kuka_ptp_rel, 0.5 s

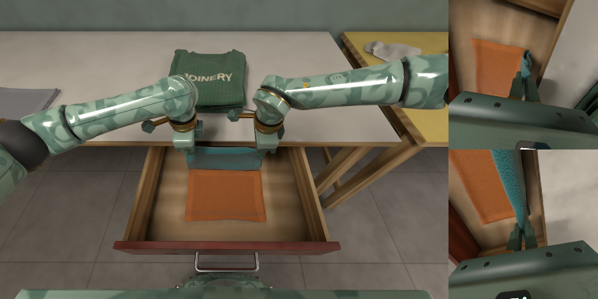R joints 102 26 -112 99 -119 80 -37, 495 -104 817, 5 0 -100, 100 -1 5, 8. L joints 77 27 -79 98 102 -111 15, 499 100 817, 5 0 -100, 100 1 5, 8. Torso joints 262. Base. Head 0 55. Camera 171 0 1285, 57 0 -82, 0 -100 0

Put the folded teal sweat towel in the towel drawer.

R: PTP_REL {A1 -6.33, A2 0.25, A3 -2.32, A4 4.13, A5 -2.77, A6 -2.27, A7 5.79}
R: GRIP(5.9)
L: PTP_REL {A1 -6.42, A2 1.74, A3 -3.47, A4 4.97, A5 -3.59, A6 3.05, A7 2.76}
L: GRIP(4.6)
